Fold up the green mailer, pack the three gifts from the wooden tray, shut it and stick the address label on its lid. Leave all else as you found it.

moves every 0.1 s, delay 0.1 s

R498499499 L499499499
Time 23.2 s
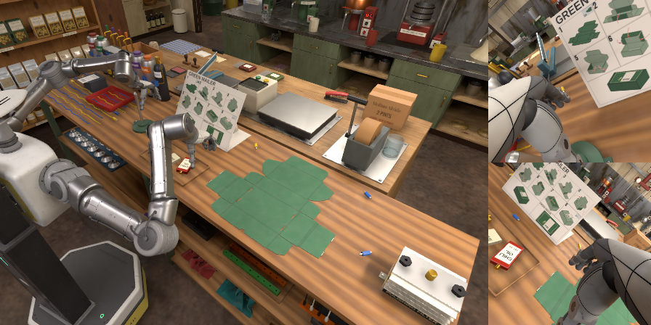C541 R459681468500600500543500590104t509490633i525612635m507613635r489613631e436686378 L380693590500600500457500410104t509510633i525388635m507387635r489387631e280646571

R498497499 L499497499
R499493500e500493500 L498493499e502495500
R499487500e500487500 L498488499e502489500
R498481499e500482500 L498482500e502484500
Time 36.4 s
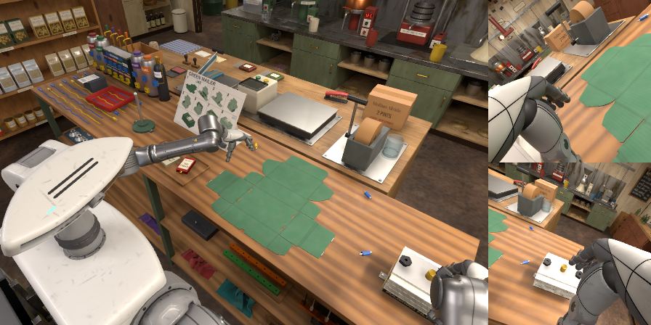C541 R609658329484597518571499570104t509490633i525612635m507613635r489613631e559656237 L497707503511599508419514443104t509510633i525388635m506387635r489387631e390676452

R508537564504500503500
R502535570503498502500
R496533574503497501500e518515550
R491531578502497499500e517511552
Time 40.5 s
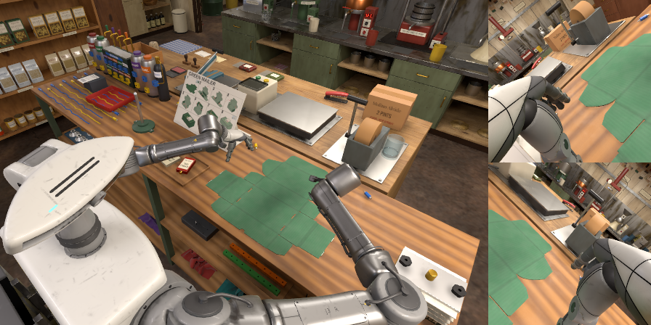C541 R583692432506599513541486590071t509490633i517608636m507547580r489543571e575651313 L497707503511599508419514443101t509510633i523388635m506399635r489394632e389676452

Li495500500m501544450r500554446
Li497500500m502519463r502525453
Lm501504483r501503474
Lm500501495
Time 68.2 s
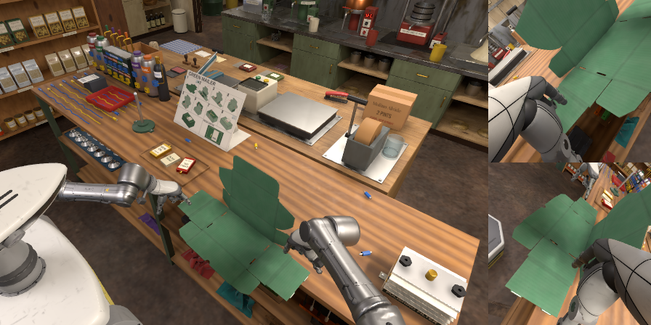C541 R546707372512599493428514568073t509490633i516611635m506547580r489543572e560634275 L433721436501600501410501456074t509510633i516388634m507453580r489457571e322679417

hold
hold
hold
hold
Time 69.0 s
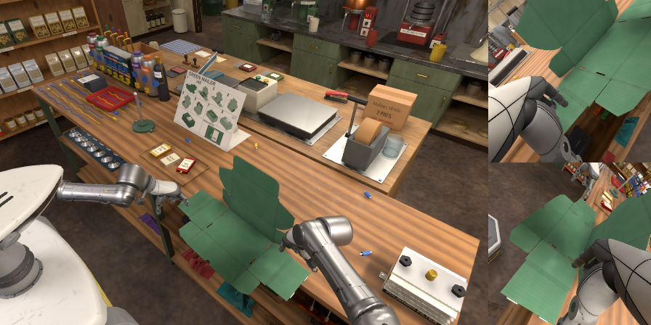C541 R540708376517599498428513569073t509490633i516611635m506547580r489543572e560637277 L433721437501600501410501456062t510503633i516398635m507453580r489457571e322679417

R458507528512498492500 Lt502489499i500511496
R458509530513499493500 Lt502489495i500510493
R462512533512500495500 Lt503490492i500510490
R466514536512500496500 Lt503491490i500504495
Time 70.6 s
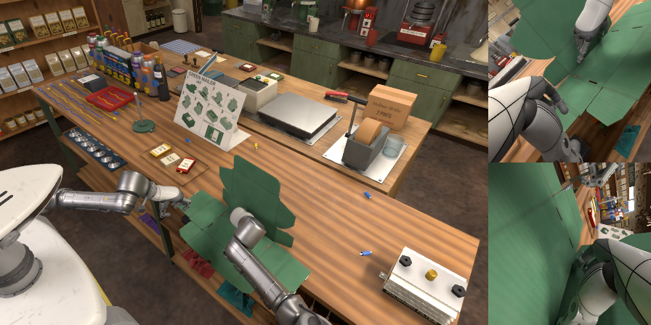C541 R505729424539581545428496570073t509490633i516611635m506547580r489543572e539682306 L438722430508600504409509459030t514481622i516418623m507453580r489457571e324686413

R509500509500498500500 L519504469503503491500
R507499508500498500500 L520504469504503491500
R505499504i500502499 L520504469504503491500
R502499500500499501500 L519504470504503491500
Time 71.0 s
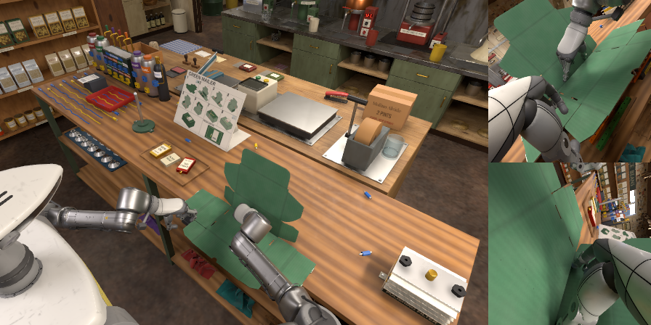C541 R509729429537581545426496567073t509490633i516611635m506547580r489543572e541678309 L447724418521597508410523463030t514481622i516418623m507453580r489457571e328699404

R504498492496499503500 L519506471503503491500
R507496485491499506500i500503499 L519509474503504492500
R510495481488498509500 L519514479503504492500
R512495479486498510500 L518518484502504492500
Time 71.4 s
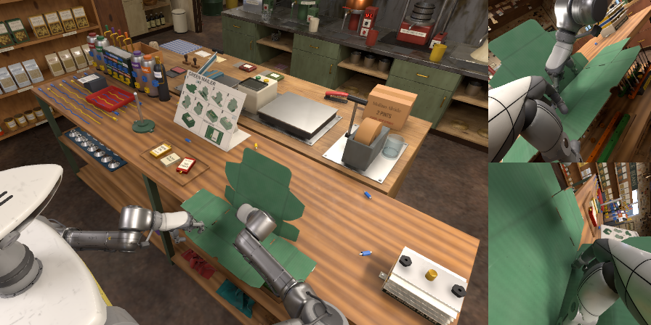C541 R511729425532586539425497566072t509490633i516609635m506547580r489543572e546668309 L458727405535593512412537470030t514481622i516418623m507453580r489457571e333712389

R512495478485498510500 L517520488502504493500
R511496479485498510500e512453508 L517518492502504493500
R508501483488498508500e506468508 L516510500
R504507489492499505500e501487506 L515500509500501498500
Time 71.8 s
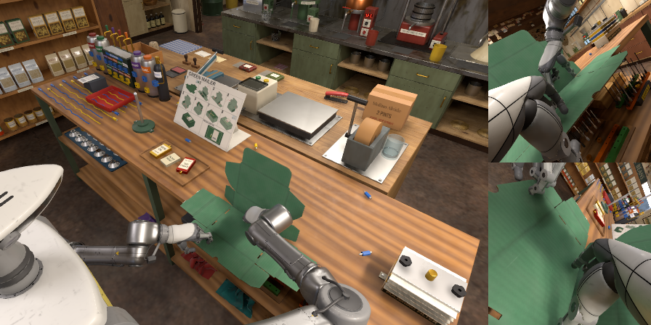C541 R515728417520595524424500565072t509490633i516610635m506547580r489543572e551654310 L465734401543589513414545476030t514481622i516418623m507453580r489457571e335716383

R501512493e498501504 L513495513
R499514496 L509494511
R499513497499500500500 L505496506
R499513498
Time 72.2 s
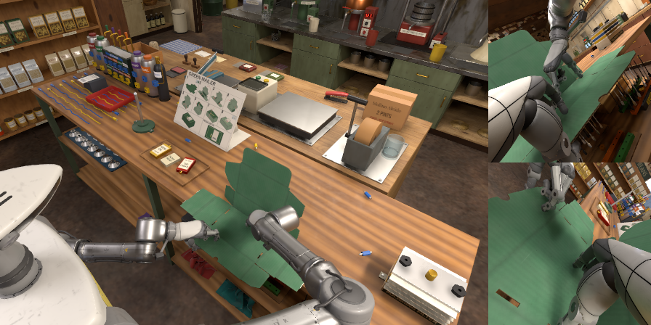C541 R516730414515597519423499564073t509490633i514611634m506547580r489543572e551651311 L470734405545588512415547476030t514481622i517418623m507453580r489457571e340715387

Ri503502500
Ri504503500
Ri505503500 L500498501
L499488498500502501500
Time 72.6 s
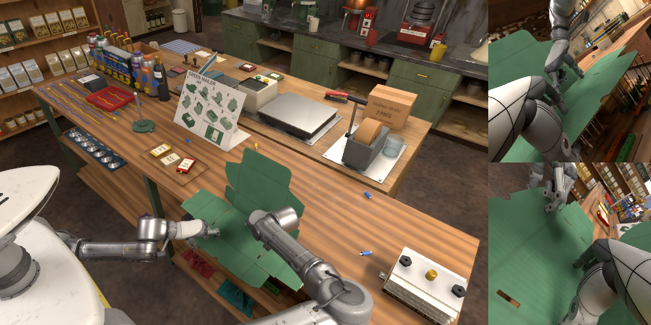C541 R516730414515597519423499563074t509489633i514611634m506547580r489543572e551651311 L471734406545588512415547476031t514483622i517418623m507453580r489457571e341715387

Rt500502501i505502500 L500476497500504502500t501498499
Ri506502500 L503467503500506503500
Ri506502500 L508464510499508502500t501497499e511470554
Ri506502500 L513466517499512502500e513457564
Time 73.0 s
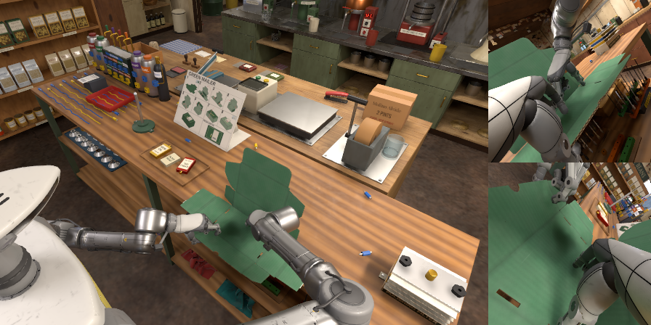C541 R516730414515597519423499564074t509489633i515612634m506547580r489543572e551651311 L472724406544589510412545482032t514483622i517418623m507453580r489457571e342711396

L517472522499516503500e516447566
Ri507502500 L517481522500518505500t501495499
L515488519500519505500
L513494516500520505500t501495499
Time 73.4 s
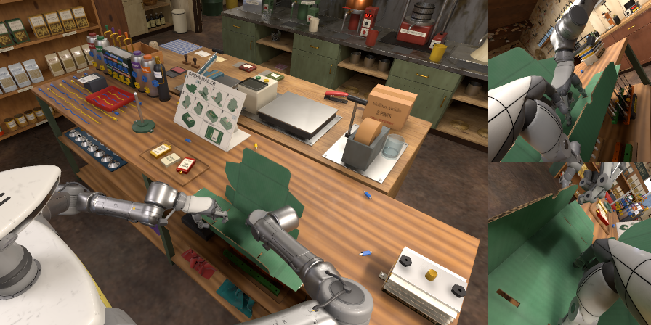C541 R516730414515597519424499565074t509489633i515612634m506547580r489543572e551651311 L479715414539592498408539505031t514483622i517418623m507453580r489457571e349686426

Ri508501500 L512497515500520505500t501495499
Rt500503501 L510500513501519505500
L507502511501519505500
Ri508502500 L505504509502519505500
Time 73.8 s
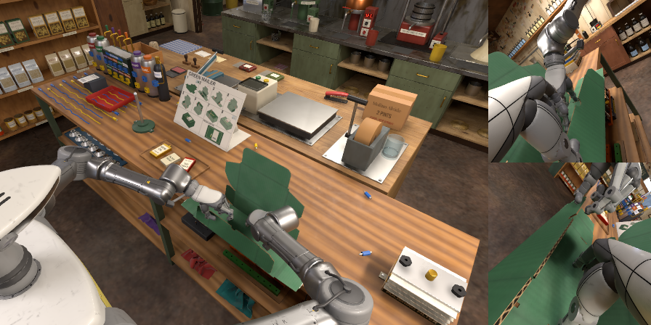C541 R516730415515597519424499565074t509489633i515612634m506547580r489543572e551651311 L482715418532594490410534528028t515480621i517418623m507453580r489457571e356666439

L505504508503518506500e535455514
Ri508502500 L504504505505517509500t500500501e532478506
Rt501504501 L503504501506516511500t500501501e530488503
L502506501508513512500t500503501
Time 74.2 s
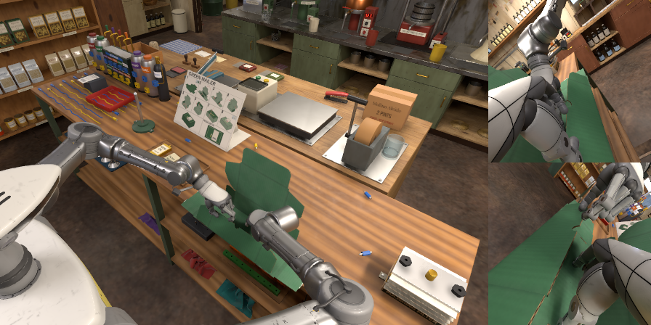C541 R516730414515597519424499565074t509489633i516612634m506547580r489543572e551651311 L483717420520597488417523551026t515477621i517418623m507453580r489457571e369647445

L502508501509510513500
L503511502509507512500t499504501
Ri508501500 L504513503507504509500t499505501
L504513504504502505500t499505501
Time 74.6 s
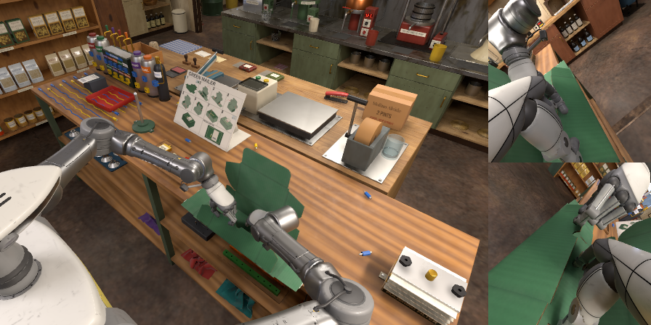C541 R517730414515597519424499565074t509489633i516613634m506547580r489543572e551651311 L484721421501600499423501563027t515479622i517418623m507453580r489457571e383643446

Rt501505501 L502513504502501503500
L502513504t499505501
L501515504i499499501
L501518504t499504502i499498502
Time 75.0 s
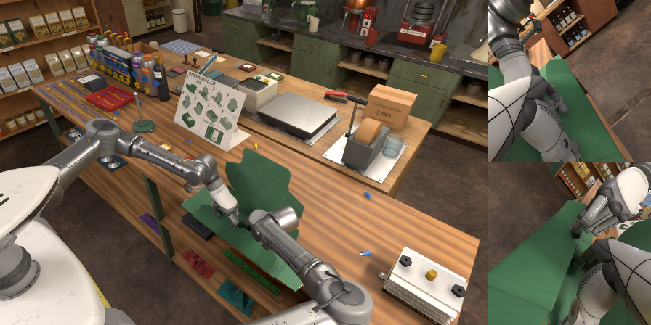C541 R517730414515597519424499565074t509489632i516612634m506547580r489543572e551652311 L484723422499600502423498564029t515481620i517419622m507453580r489457571e385644445

Ri508500500 L500519504t499504503
Ri508501500 L499517503i499497503
Lt499503504i499496504
Ri508502500
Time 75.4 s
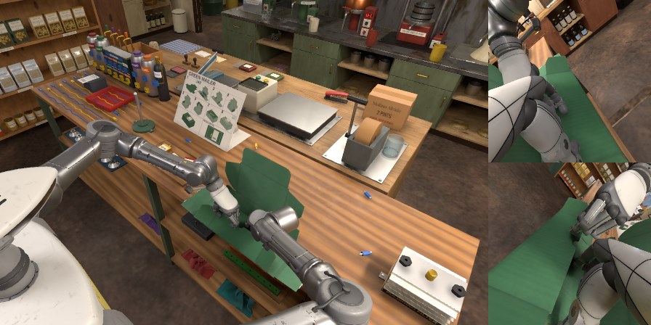C541 R517730414515597519424499565074t509489632i516612634m506547580r489543572e551652311 L485724422499600502423498564029t515481620i517419621m507453580r489457571e386645445

Ri508502499 Lt499504505i498495504
hold
Ri508502499 L499518504t499504505i498494504
L499520504t499504505
Ri508503499 L499522504i497493504
L499524504t499504505
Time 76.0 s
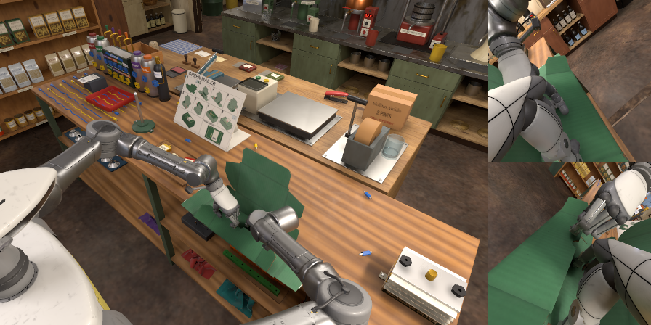C541 R517730414516597519424499565074t509490632i516613634m506547580r489543572e551652312 L485724422500600503423498564029t515481621i517420622m507453580r489457571e386645445

Lt499504506i497492505
Ri508504499 L499524504498499501500i497491505
hold
Li497490504
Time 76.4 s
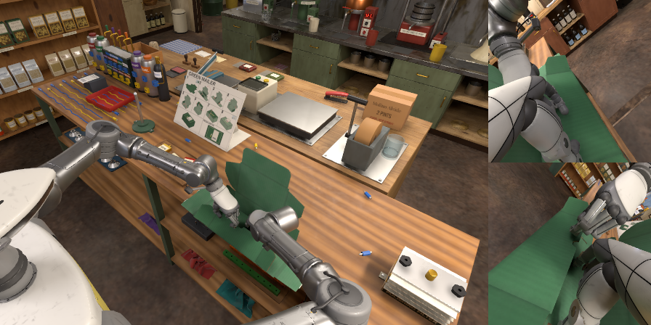C541 R517730414516597519424500564074t509490632i516613634m506547580r489543572e551652312 L485724422500600503423498564028t515481622i517420623m507453580r489457571e386645445

Ri508504499 Li497489504
hold
Li496488504
hold
Ri508504499 Li496487504
Lt499505504
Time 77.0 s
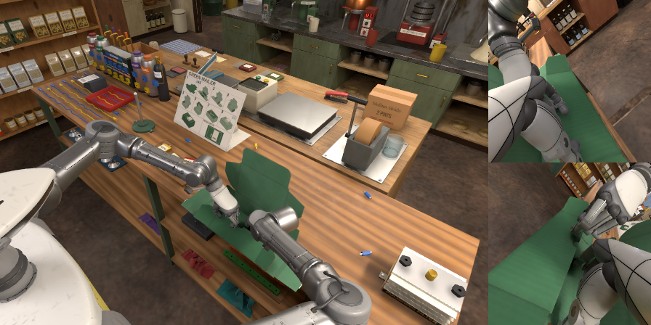C541 R517730414516597519423500564075t509490632i517615633m506547580r489543572e551652312 L485724422500600503423498564028t515480622i517419623m507453580r489457571e386645445

Li496487504
Ri507503499 Lt499506504i496486504
hold
hold
Ri507503499 Li496485504
hold
hold
Lt499507504i496484504
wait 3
Li496483504
Ri506503499
hold
Lt498508504
Li495482504
hold
hold
Li495481503
Lt498509504
hold
Ri506504499
hold
Lt498510504i495481503
Ri506503499
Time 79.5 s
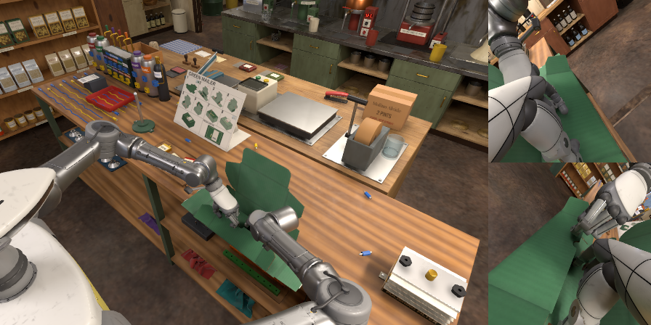C541 R516730414516597519423500564075t509490632i516614633m506547580r489543572e551652312 L485724423500600503423498564028t515480621i517419622m507453580r489457571e386645445

Li495480503
hold
Lt498511504
hold
Ri505503499
hold
hold
Lt498512504
hold
hold
hold
hold
Lt498512504
hold
Lt498513504
hold
hold
hold
hold
hold
hold
Lt497514503i495479503
hold
hold
hold
L500523504
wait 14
Lt498513505
hold
hold
hold
hold
hold
Ri506504499
hold
hold
Li496479504
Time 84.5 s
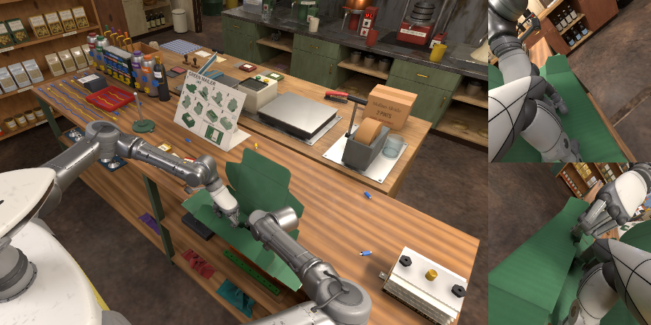C541 R516730414516597519423500564075t509490632i516614633m506547580r489543572e551651312 L485724422500600503423499564029t515481621i517419622m507453580r489457571e386645445

Ri505503499
Ri505502499
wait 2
L500522504
L499514504498500501500t496518507i496475506
L497505503t496523508i497471507e498500500
L495497503498500501500t494529508i498471508e494493502
L492491503t496523505i500480505
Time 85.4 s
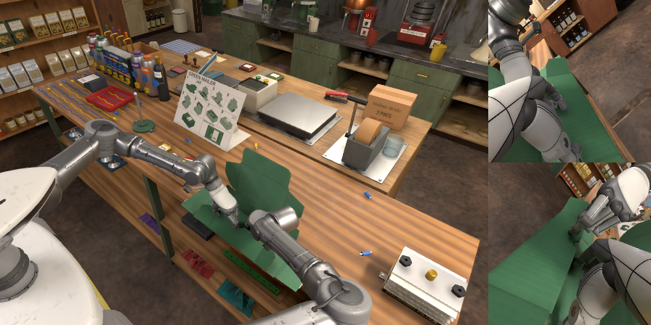C541 R516730414515597519423500564075t509489632i516614633m506547580r489543572e551651312 L484722422500600501423499564050t513489630i514393630m507453580r489457571e384643446

Ri506503499 L481489498499499500500t496523500i502499504
L470490493500497500500t498515498i502507504
L464494494501496499500t498513498i501504503
L465499498502496498500t498510499i500498501
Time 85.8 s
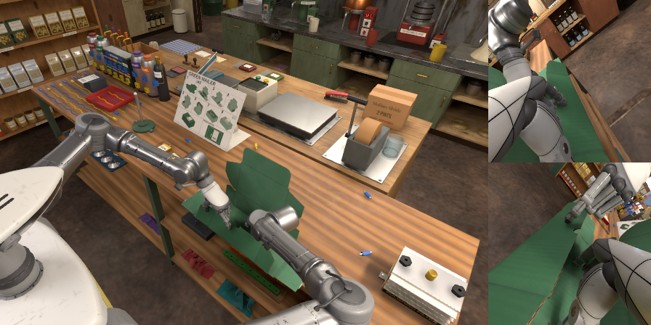C541 R517730414515597518424500565075t509489632i517614633m506547580r489543572e551651311 L473717421500600503421498561073t509511630i516392635m507453580r489457571e373638447

L467502501503495498500t499506500i500495499
Ri505503499 L468503502503495498500t500500501i500497499
L468503503503495497500t501495502
L468503503503495497500t501494503
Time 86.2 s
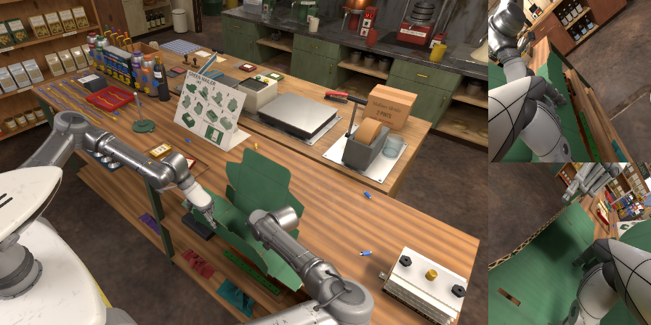C541 R517730414515597518424500565075t509489632i517614633m506547580r489543572e551651311 L459718422503600508416498555079t508515631i516388634m507453580r489457571e357638445

L468502503504495498500
L469502503504495498500t500497501
L472501502503496498500
L476501502502497499500
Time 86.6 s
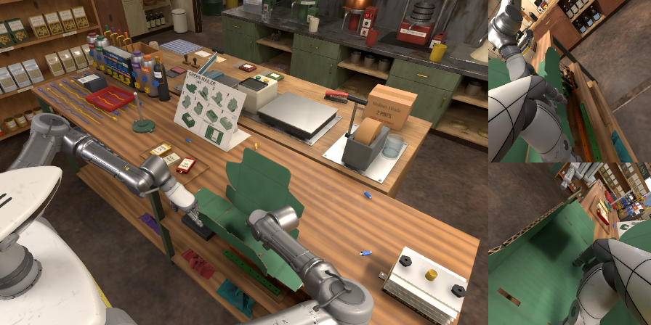C541 R516730414515597519424500564075t509489632i517614634m506547580r489543572e551651311 L448718423506599513413499549074t509510633i516388634m507453580r489457571e345638443

L486502501501498500500
hold
L501501500500500500500
L501500500
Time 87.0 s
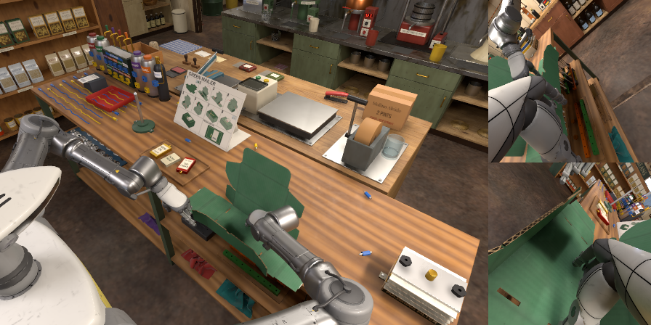C541 R516730414515597519424500564075t509489632i517614634m506547580r489543572e551651311 L443719423506599514412499547074t509510633i516388634m507453580r489457571e338637440

Ri504504498 L500501500
L496508507501497500500
Rt501505501 L493517517502493501500
L497517529501493501500
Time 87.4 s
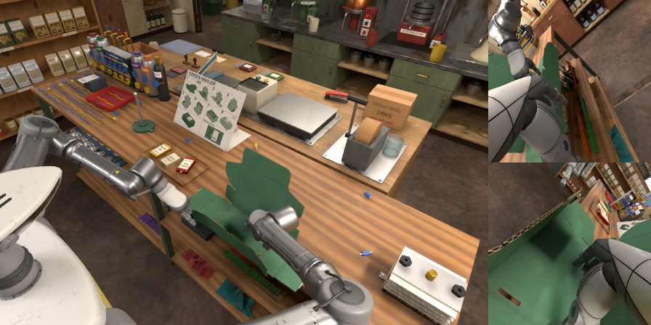C541 R516730414515597519423500564075t509489632i516614633m506547580r489543572e551651311 L442721425505599515411498545074t509510633i516388634m507453580r489457571e337638440

L507512538500495501500
L523506538497499503500
L537501529493502504500
L547497513489504506500
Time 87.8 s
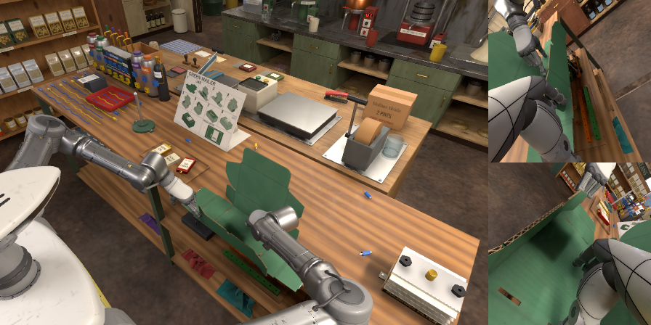C541 R516730414515597518423500564075t509489632i516614633m506547580r489543572e551651311 L449726441501599511409497541073t509510633i517389635m507453580r489457571e348637443

L549497497486504507500e563501511
L541499480485504508500e555506506
L529503469486503507500i499497499
L515507467489502506500
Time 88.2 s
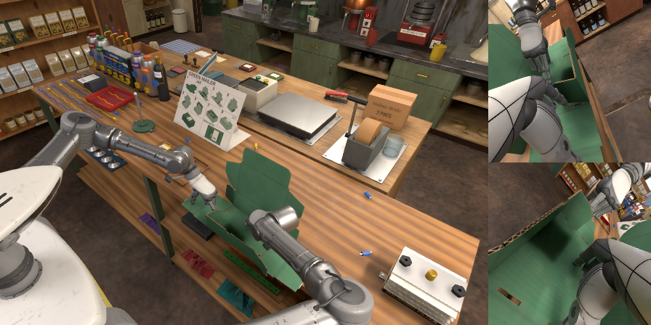C541 R517730414515597518423500564075t509489632i516615633m506547580r489543572e551651311 L464725436492599492412497547073t509510633i516390635m507453580r489457571e366638447

L505507472493500504500i500497499
L500505483496500502500
hold
hold
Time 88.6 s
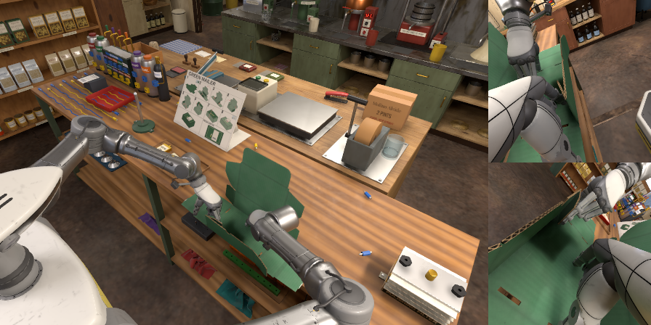C541 R517730414516597518423500564075t509490632i516615633m506547580r489543572e551651311 L467728427487598483412497548074t509510633i515387634m507453580r489457571e373642446

Li501499500
hold
Ri505504499 Li501500500
hold
Ri505503499 Li501500500
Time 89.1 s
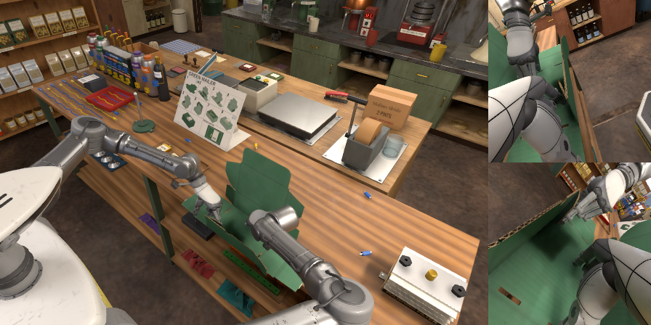C541 R517730414516597518423500564075t509490632i516615633m506547580r489543572e551651311 L467728427487598483412497548074t509510633i516387634m507453580r489457571e373642446

Ri505502499
Li501500500
Ri505502499
Ri505502499 Li501501500
Ri505502499
Ri505502499 L500501501
Ri505502499 Li500502501
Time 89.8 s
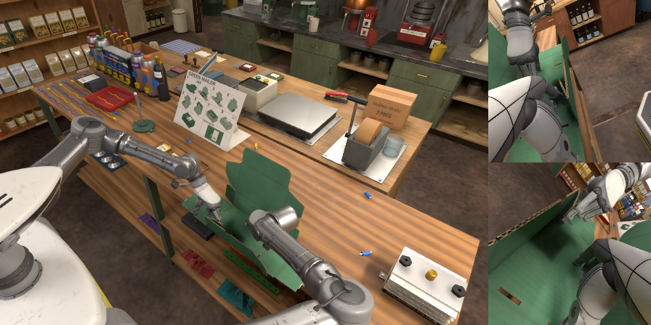C541 R517730414516597518423500564075t509490632i516615633m506547580r489543572e551651311 L467728427487598483412497548074t509510633i517388634m507453580r489457571e373642446

Ri505502499 L500501501i500504501
Ri505502499 Li500505502
Ri505502499 Li500506501
L500500503501499500500i500505501
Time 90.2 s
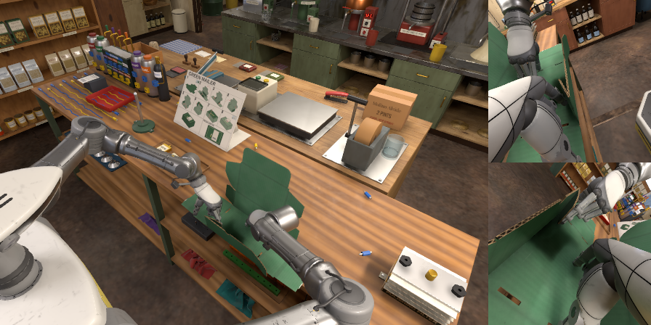C541 R517730414516597518423500564075t509490632i516615633m506547580r489543572e551651311 L467728427487598483412497548072t509510633i517390635m507453580r489457571e373642446

Ri505501500 L499500514504498498500i500504501
L496500524505497497500i501503501
L488500527505494497500
L482500524505493498500i500496499e481491500
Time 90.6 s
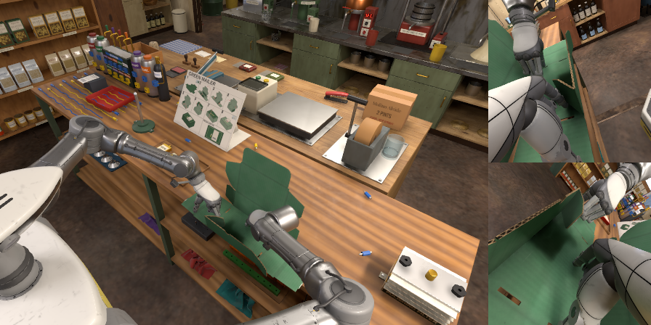C541 R517730414516597518423500564075t509490632i516615633m506547580r489543572e551651311 L466728433490599487411497545070t509510633i517396636m507453580r489457571e371642446

L479499517504493499500i499492498
L480497514502493499500i499492498
L480497520499489500500
L484494531498485501500
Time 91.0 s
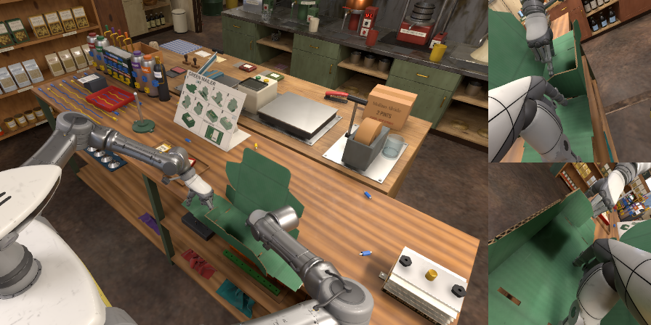C541 R517730414515597518423500564075t509490632i516615633m506547580r489543572e551651311 L458728441493599491407497536073t509510633i516389635m507453580r489457571e361638446

L492494541497484503500
L503495547496485503500
L518496547496489502500e527507503
L528498544497493502500
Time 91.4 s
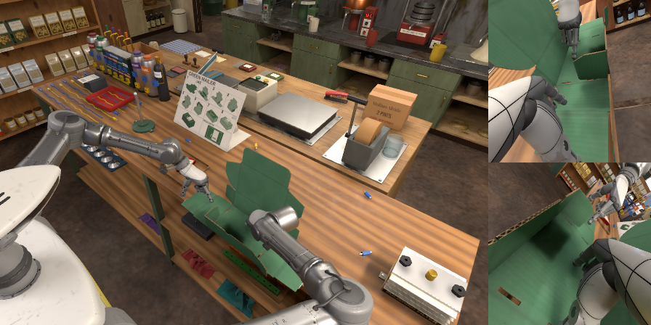C541 R517730414515597519423500564075t509489632i516615633m506547580r489543572e551651311 L454725457493599485401495515074t509510633i516388634m507453580r489457571e358637446

L535499540497497502500
L537501530497502501500
L535504509498510499500
L527506491498514499500
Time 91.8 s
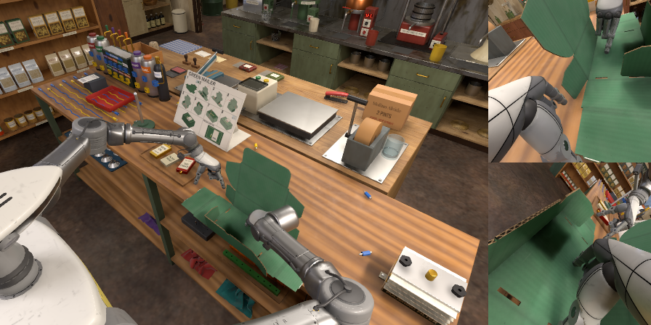C541 R517730414515597518423500564075t509489632i516615633m506547580r489543572e551651311 L467725473492597479401494510074t509510633i516388634m507453580r489457571e377644446

L507506484497513499500
L488504482498508499500e491501500
Ri505501500 L473500476502502499500e463489506
L470497468506498498500e448480506
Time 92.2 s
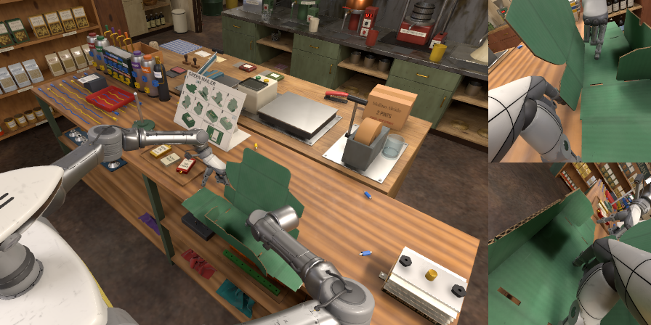C541 R517730414515597518423500564075t509490632i516615633m506547580r489543572e551651311 L471727468490597477404496527074t509510633i516388634m507453580r489457571e384648445

L478497460511495497500
L490497455515494497500
L506496455516497496500i501500500
Ri505500500 L518496459515502495500
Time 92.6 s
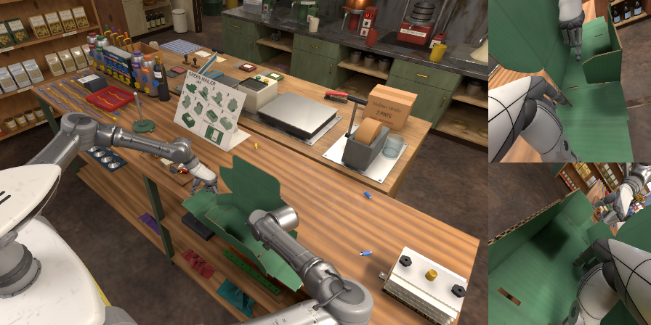C541 R516730414515597519423500564075t509489632i516615633m506547580r489543572e551651311 L462726454493599492402495520074t509510633i515388634m507453580r489457571e365637447

L525499470515507495500
L526503483515509495500i502498500
L526506493516508495500
L525507498516505494500i501498499
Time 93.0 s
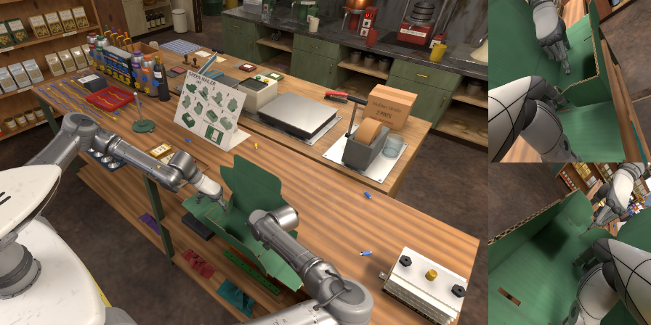C541 R516730414515597519423500564075t509489632i516614633m506547580r489543572e551651311 L471725442500599515404496526073t509510633i516389635m507453580r489457571e367640446

L522506500515504494500
Ri505501500 L517505501512503495500
L510503501507501497500i499498499
Li499500500
